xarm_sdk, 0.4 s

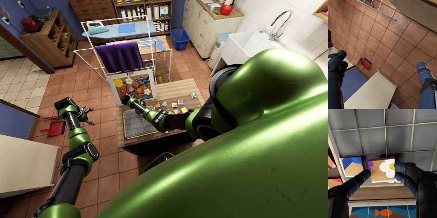R 568 -161 69, -1 -1 -100, 37 93 -1, 43, tips 0 -30 145, 12 30 147, -12 30 147. L 728 221 181, 48 0 -88, -88 0 -48, 126, tips 0 75 145, 12 -74 147, -12 -74 147. Base. Head -37 61. Camera 88 -38 955, 38 -29 -88, -60 -80 0
right.set_servo_cartesian([568.0, -160.6, 69.4, -179.2, 0.0, 158.1])
right.set_gripper_position(292)
right.move_thumb(0.0, -30.4, 145.0)
right.move_index(11.5, 30.0, 146.7)
right.move_middle(-11.5, 30.1, 146.9)
left.set_servo_cartesian([727.6, 221.1, 181.4, -151.5, 0.0, -90.0])
left.set_gripper_position(850)
left.move_thumb(0.0, 75.2, 145.4)
left.move_index(11.5, -74.1, 146.5)
left.move_middle(-11.5, -74.1, 146.5)
base.move(0.0, 0.0, 0.0)
head.move(-36.7, 61.2)

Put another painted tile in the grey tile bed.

right.set_servo_cartesian([582.1, -123.7, 60.6, -179.7, -0.2, 156.8])
right.set_gripper_position(192)
right.move_thumb(0.0, -22.5, 143.3)
right.move_index(11.5, 23.2, 145.6)
right.move_middle(-11.5, 22.4, 145.6)
left.set_servo_cartesian([727.5, 221.2, 181.4, -151.4, 0.0, -90.0])
base.move(-0.1, -0.1, 0.0)
head.move(-36.6, 61.2)
